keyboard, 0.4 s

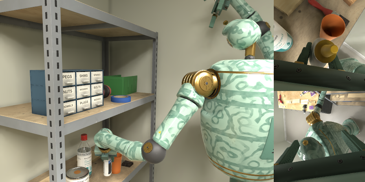R 383 -239 1039, -37 81 -45, 4 50 87, 110. L -148 513 1040, 1 80 60, 100 1 -4, 40. Camera 629, 0 13 99, 100 -2 0

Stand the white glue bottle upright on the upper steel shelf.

L> d66 r41 s51 e1 x5
